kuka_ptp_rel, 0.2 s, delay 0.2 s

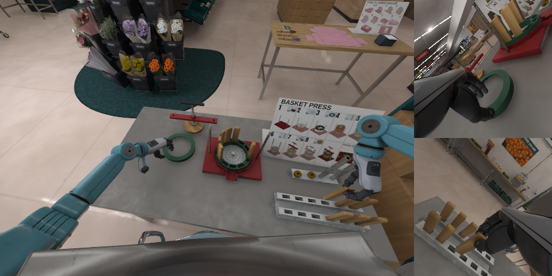R joints 30 74 -46 90 91 -108 -155, 257 -489 184, -3 1 -100, -98 22 3, 7, tips 15 36 124, 24 57 126, 7 58 125. L joints 24 26 -33 71 65 -35 -42, 519 176 54, 17 -16 -97, -72 66 -23, 36, tips 15 -22 124, 24 -72 125, 7 -72 125. Torso joints 408. Base. Head -3 53. Camera 112 -4 696, 60 -3 -80, -5 -100 0

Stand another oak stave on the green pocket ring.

R: PTP_REL {A1 9.09, A2 -3.78, A3 -7.93, A4 1.95, A5 3.27, A6 0.12, A7 8.37}
R: GRIP(0.0)
L: PTP_REL {A1 -0.06, A2 0.13, A3 0.04, A4 0.35, A5 -0.18, A6 -0.10, A7 0.30}
L: GRIP(35.9)
SET_torso({t1 -1.0})
